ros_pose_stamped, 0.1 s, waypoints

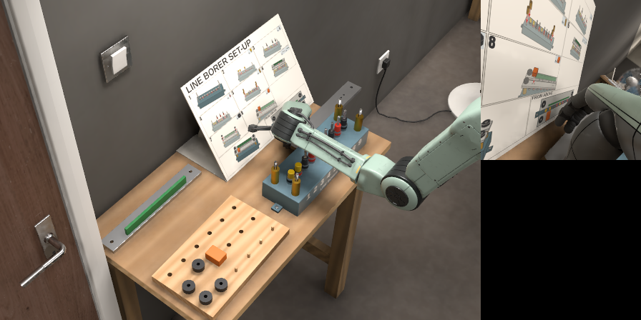R 629 -257 31, 6 -22 -97, 24 -94 23, 55, tips 19 20 149, 31 94 150, 8 94 150, -13 48 79. Base. Camera 71 1035 1426, 33 -59 -73, -87 -49 0
pose: {position: {x: 0.6293, y: -0.2566, z: 0.0313}, orientation: {x: 0.985, y: 0.125, z: 0.015, w: 0.116}}
gripper: {position: 0.0555}
thumb: {thumb_x: 0.0190, thumb_y: 0.0197, thumb_z: 0.1488}
index: {index_x: 0.0306, index_y: 0.0942, index_z: 0.1497}
middle: {middle_x: 0.0079, middle_y: 0.0944, middle_z: 0.1498}
ring: {ring_x: -0.0134, ring_y: 0.0482, ring_z: 0.0795}
base: {forward: 0.0000, left: 0.0000, turn_left: 0.000}

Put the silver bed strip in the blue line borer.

pose: {position: {x: 0.6301, y: -0.2543, z: 0.0311}, orientation: {x: 0.984, y: 0.126, z: 0.014, w: 0.122}}
gripper: {position: 0.0548}
thumb: {thumb_x: 0.0183, thumb_y: 0.0207, thumb_z: 0.1483}
index: {index_x: 0.0306, index_y: 0.0943, index_z: 0.1497}
ring: {ring_x: -0.0134, ring_y: 0.0482, ring_z: 0.0796}
base: {forward: 0.0003, left: 0.0000, turn_left: 0.000}
